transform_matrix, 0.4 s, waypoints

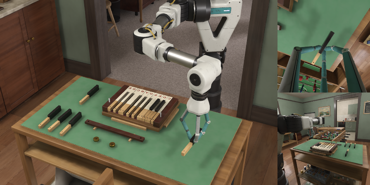R 700 -213 98, -1 -2 -100, 59 81 -3, 6, tips 0 -16 199, 5 4 197, -5 4 197. Base. Camera 1845 -456 1072, -84 2 -54, 4 100 -3
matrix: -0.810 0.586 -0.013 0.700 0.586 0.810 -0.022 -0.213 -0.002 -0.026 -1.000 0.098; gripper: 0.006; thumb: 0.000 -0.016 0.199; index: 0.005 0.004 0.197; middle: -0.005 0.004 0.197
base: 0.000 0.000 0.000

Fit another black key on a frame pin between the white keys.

matrix: -0.798 0.602 -0.013 0.606 0.602 0.798 -0.026 -0.270 -0.005 -0.029 -1.000 0.122; gripper: 0.000; thumb: 0.000 -0.001 0.194; index: -0.008 -0.004 0.191; middle: 0.008 -0.005 0.192
base: 0.000 -0.001 0.001
